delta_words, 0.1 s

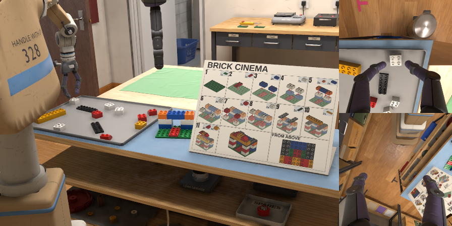R -33 184 826, 0 100 0, -6 0 100, 126, tips 0 -74 146, 0 74 147. L -446 541 1721, 0 100 -1, 42 1 91, 43, tips 0 30 146, 0 -29 147. Base. Camera 594, -2 36 93, 100 5 0

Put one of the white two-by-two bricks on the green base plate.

R right 0 L down 4 tipaway 0 open 1t500499500i500500500 B500500500
